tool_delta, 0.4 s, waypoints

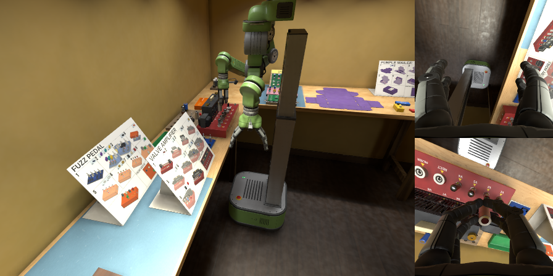R 76 514 1297, -2 100 -1, 7 -1 -100, 0, tips 19 -8 146, 18 5 146, -18 21 146, -18 -18 146. L 157 519 798, 0 100 0, -98 0 18, 126, tips 18 74 147, 18 -74 147, -18 -74 147, -18 74 147. Base. Camera 722, -2 51 86, 100 4 0

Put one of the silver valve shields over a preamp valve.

R507510522501502501500t500503499i500497499m500495498r500505499 L500500500500500500500 B500500500
